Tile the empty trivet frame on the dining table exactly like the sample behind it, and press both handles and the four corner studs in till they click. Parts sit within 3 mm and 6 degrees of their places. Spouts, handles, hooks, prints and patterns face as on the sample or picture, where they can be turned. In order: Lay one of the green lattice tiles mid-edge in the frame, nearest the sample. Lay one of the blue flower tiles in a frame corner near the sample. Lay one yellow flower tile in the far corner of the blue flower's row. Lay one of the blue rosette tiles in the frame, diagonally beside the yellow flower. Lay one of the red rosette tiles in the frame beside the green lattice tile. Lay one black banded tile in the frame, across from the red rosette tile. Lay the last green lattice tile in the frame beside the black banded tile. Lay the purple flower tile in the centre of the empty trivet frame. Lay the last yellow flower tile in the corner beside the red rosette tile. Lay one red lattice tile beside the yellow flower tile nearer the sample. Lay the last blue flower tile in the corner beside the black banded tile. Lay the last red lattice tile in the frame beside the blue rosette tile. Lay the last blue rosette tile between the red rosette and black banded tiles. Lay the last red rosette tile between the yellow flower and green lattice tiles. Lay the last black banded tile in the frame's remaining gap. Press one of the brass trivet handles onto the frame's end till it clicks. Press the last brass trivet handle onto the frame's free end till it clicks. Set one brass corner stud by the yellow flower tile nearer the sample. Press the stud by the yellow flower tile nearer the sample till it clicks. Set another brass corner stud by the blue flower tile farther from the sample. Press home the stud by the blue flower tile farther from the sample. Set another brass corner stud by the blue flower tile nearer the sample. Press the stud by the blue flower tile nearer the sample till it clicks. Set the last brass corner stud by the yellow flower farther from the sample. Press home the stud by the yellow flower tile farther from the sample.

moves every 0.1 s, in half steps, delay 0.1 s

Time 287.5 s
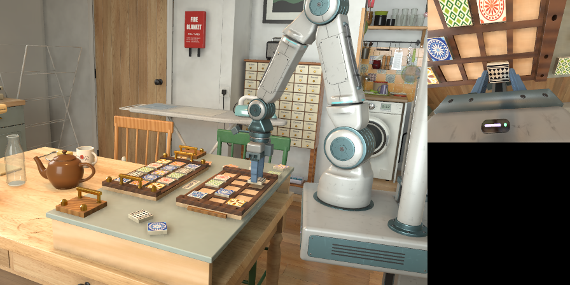C513 R537599550500600501540499591047e573465522

hold
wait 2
R500508500498500501500
R500516500497498502507
R498518501497498502500
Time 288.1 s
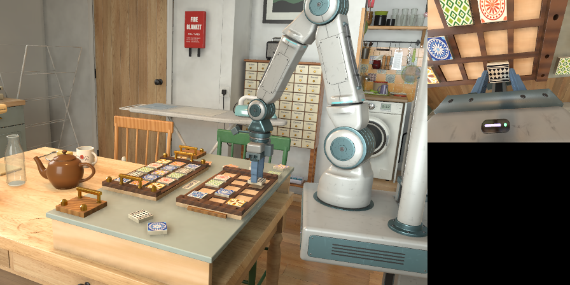C513 R537601549500600500540500591047e572466523

R498516501
R500510500
R500506500500500500510
R500502500500500500504
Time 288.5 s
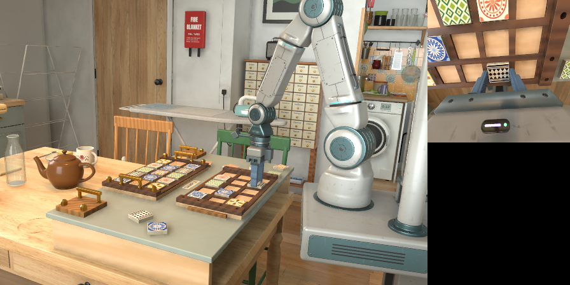C513 R537603550499600499540502592057e570467525

hold
hold
hold
hold
R500486500
